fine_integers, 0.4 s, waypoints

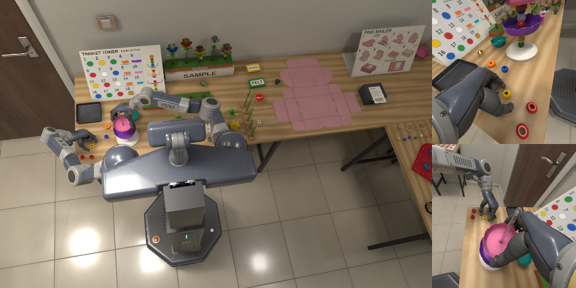R 425 247 178, -32 19 -93, 50 87 0, 89, tips 15 -9 124, 21 95 125, 4 95 125, -12 89 121, -28 90 109. L 397 439 15, -30 -30 -91, -71 70 0, 27, tips 16 -17 125, 15 -75 126, 6 -43 74, -9 -40 66, -21 -40 59. Base. Camera -390 35 1685, 38 -15 -91, -17 -98 8
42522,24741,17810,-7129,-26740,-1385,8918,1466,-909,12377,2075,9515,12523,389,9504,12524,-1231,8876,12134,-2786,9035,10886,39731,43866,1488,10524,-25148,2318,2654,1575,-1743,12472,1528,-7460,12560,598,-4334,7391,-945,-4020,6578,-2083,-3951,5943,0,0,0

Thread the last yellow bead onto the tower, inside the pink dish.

42538,24762,17895,-7130,-26740,-1380,9600,1457,-1313,12237,2079,10049,12570,388,10024,12523,-1232,9385,12136,-2777,9476,10737,39684,43811,1294,10612,-25133,2351,1539,1484,-2405,12482,1539,-6595,12566,597,-4386,7375,-947,-4022,6575,-2113,-3950,5896,-1,-4,7
